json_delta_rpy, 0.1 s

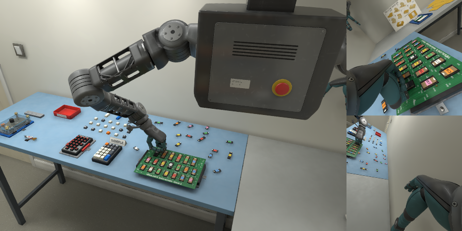R 352 -382 307, 1 -1 -100, 64 77 0, 96, tips 15 -12 123, 21 106 124, 4 106 125, -13 107 122. L 178 359 28, 0 0 -100, 7 100 0, 0, tips 18 -39 104, 20 -53 105, 6 -43 69, -10 -40 62. Base. Camera -721 81 803, 83 19 -52, 23 -97 1

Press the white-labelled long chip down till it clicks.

{"left": {"position": {"x": 11.2, "y": 2.4, "z": 5.2}, "rotation": {"roll": -0.1, "pitch": 0.1, "yaw": 3.9}, "grip": 0.12}}
